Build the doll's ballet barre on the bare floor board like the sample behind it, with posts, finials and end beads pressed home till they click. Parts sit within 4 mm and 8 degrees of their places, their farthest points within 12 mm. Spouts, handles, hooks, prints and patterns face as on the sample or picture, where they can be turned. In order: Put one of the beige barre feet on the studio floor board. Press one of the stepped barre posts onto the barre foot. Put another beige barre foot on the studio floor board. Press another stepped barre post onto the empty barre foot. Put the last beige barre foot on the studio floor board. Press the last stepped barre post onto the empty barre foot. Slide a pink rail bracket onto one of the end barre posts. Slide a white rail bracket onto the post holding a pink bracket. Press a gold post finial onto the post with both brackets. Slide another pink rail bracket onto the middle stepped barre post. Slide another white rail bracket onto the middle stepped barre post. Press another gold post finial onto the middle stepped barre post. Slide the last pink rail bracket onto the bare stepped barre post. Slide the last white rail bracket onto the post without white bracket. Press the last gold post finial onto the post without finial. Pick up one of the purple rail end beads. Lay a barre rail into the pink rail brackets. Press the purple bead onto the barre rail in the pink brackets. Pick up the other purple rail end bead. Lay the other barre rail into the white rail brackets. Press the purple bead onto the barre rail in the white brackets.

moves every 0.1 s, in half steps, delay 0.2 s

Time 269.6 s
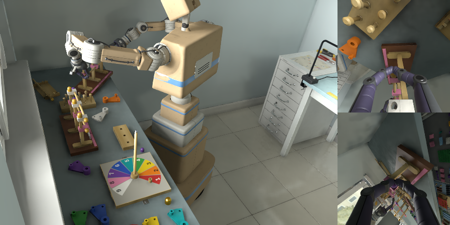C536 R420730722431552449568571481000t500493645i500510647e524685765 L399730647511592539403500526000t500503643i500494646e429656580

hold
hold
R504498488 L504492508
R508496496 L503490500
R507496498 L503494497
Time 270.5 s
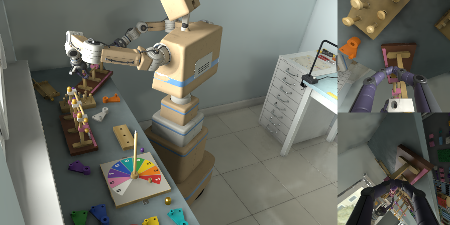C536 R420730722432552448568571481000t500497643i500506645e524685766 L398729647511591540404500526000t500503643i500495646e429656579

R527484511510500488500t500486503i500512502 L489470488497498507500t500513503i500487501
R541476513515500481500i500512502 L480450489494496513500
R551470516519500474500 L473434486490492518500t500505501
R557466518521500471500 L467422483490492522500t500502500
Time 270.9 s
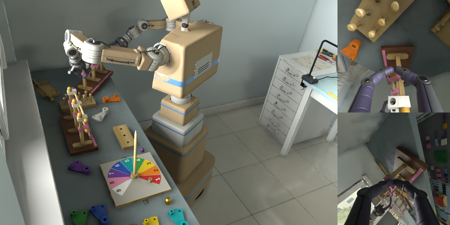C536 R425729725435558451572567484012t500485646i500513646e526679769 L396725644507592538403497525012t500515646i500487646e430653578

R559466517521500471500 L462416480488492524500e511450514
R556468517523500472500 L462418480488490524500e516440518
R554470516521500474500 L464418481488490524500e518442522
R545474514517498475500 L465420482488492524500
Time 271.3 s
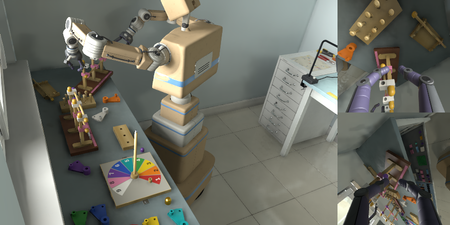C536 R435723728446574460583556492020t500482646i500518646e526669770 L388711640492594533403485521019t500518646i500482647e432646579

R534480509512498482500 L470428483488492521500
R519488505 L476446488492494516500e512464523
R508496499503500497500 L486464491494496511500e512472517
L497480497
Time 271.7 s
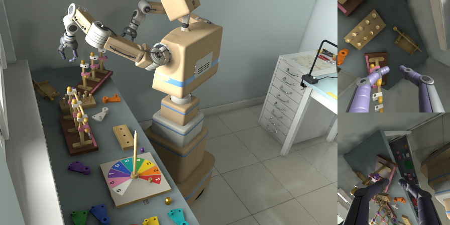C536 R444719732459586469591542498020t500482646i500518646e525658767 L380695636475594524406470517020t500518646i500482647e436636582

R503498500
hold
hold
B499501504
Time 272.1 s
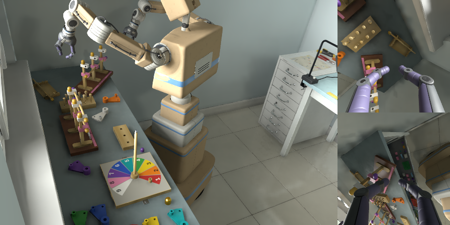C536 R445718732461587470591541499020t500482646i500518646e525658767 L377691635470593521407467516020t500518646i500482647e438632584

B496504514
B491508528
B486512541
B482516554
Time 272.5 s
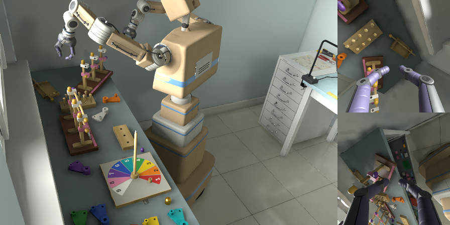C536 R443719728462587469591541501020t500482646i500518646e523658765 L378691629470593520407467513020t500518646i500482647e440632581

B479519563
B476520570
B475521574
B476521573
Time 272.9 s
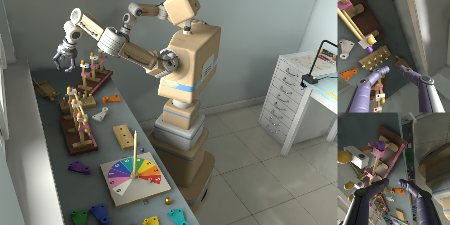C536 R435718699467587463590541517020t500482646i500518646e509657752 L388691591466593515406467497020t500518646i500482647e455632556

B476520571
B478518563
B482516554
B487512541
